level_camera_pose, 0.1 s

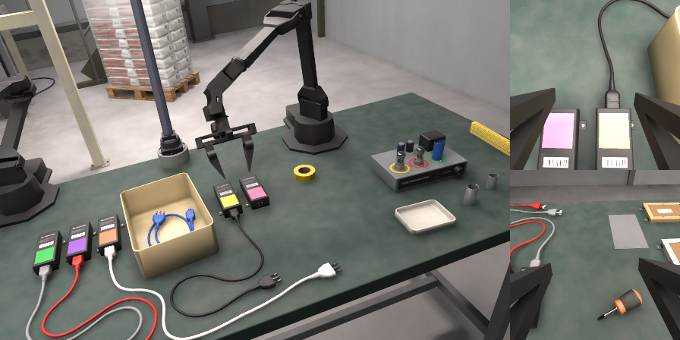R -727 429 708, 23 51 -83, -95 -6 -30, 66. L -104 499 789, 18 84 -52, -96 4 -28, 60. Camera 1477, -6 53 84, 99 11 0
R318607427523551417405494470066 L474625447518584448404504472060

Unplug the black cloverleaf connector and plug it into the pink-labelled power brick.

L473626447515588455404503474054
